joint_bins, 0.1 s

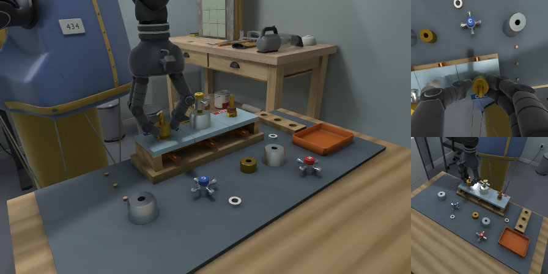R joints 125 37 -121 133 -66 14 -53, 559 -162 932, -1 -1 -100, -57 -82 1, 24, tips 0 -24 176, 15 21 178, -15 23 178. Torso joints 596. Camera 941 -592 1165, -48 76 -43, 85 52 -3

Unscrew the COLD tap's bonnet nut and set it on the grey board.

129 128 127 128 129 129 91 15 128 128 128 128 128 128 128 128 128 128
